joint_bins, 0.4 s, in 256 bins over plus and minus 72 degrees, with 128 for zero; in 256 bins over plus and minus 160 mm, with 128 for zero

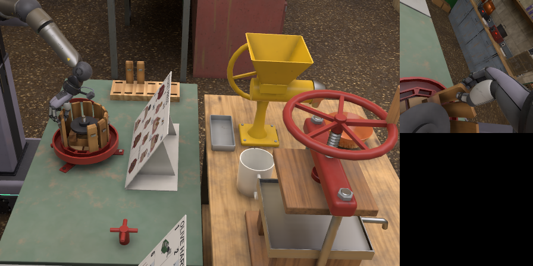R joints 124 49 -9 62 -55 -75 133, 355 -580 185, -2 0 -100, -88 -48 2, 9, tips 13 28 104, 20 49 105, 5 49 105, -8 34 52. Torso joints 827. Base. Camera 756 -2003 1225, 6 79 -60, 100 -3 6

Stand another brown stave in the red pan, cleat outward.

124 128 129 127 129 130 129 0 128 128 128 128 129 129 128 128 128 128 128 128 128 128 128 128
